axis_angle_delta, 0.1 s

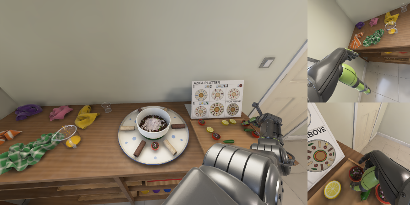R 37 -912 44, 44 -18 -88, -37 -93 0, 43, tips 15 8 124, 15 88 126, 7 44 74, -10 40 66, -21 39 59. L 290 438 469, 0 0 -100, -100 0 0, 96, tips 15 12 123, 21 -106 124, 4 -106 125, -13 -107 122, -28 -104 102. Base. Head -40 37. Camera 85 -57 615, 61 -51 -60, -64 -77 0

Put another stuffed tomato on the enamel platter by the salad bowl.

right position: 0.0 -0.1 -0.9; rotation: -0.42 0.36 -0.83 0.1; gripper: 3.8; thumb: 0.0 0.4 0.0; index: 0.0 -0.3 0.0; middle: 0.0 0.0 0.0; ring: 0.0 0.0 0.0; little: 0.0 0.0 0.0
left position: 0.0 0.0 0.0
base: 0.0 0.0 0.0
